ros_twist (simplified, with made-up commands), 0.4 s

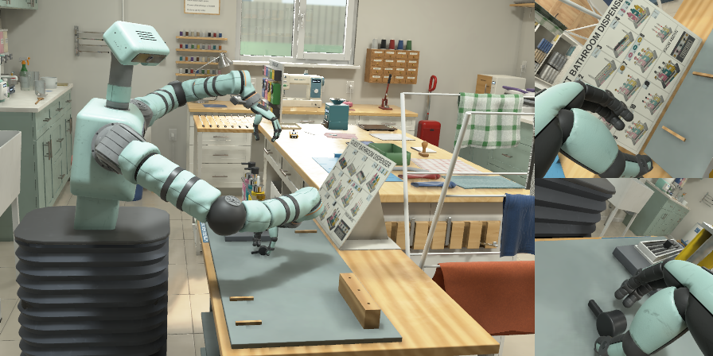R 438 -119 32, -29 2 -96, -39 91 14, 44, tips 12 10 104, 20 66 106, 6 66 105. L 497 259 273, 0 0 -100, -94 34 0, 39, tips 13 -13 104, 20 -65 105, 5 -65 105. Base. Camera 164 -1729 631, 17 96 -24, 99 -16 5

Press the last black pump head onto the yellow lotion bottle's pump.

right_twist: {linear: {x: 0.001, y: -0.001, z: 0.098}, angular: {x: 0.00, y: 0.00, z: 0.00}}
right_gripper: {position: 0.041}
right_thumb: {thumb_x: 0.004, thumb_y: -0.004, thumb_z: 0.003}
right_index: {index_x: 0.000, index_y: 0.000, index_z: 0.000}
right_middle: {middle_x: 0.000, middle_y: 0.000, middle_z: 0.000}
left_twist: {linear: {x: 0.000, y: 0.000, z: 0.000}, angular: {x: 0.00, y: 0.00, z: 0.00}}
left_gripper: {position: 0.040}
left_thumb: {thumb_x: 0.000, thumb_y: 0.000, thumb_z: 0.000}
left_index: {index_x: 0.000, index_y: 0.000, index_z: 0.000}
left_middle: {middle_x: 0.000, middle_y: 0.000, middle_z: 0.000}
cmd_vel: {linear: {x: 0.000, y: 0.000}, angular: {z: 0.000}}
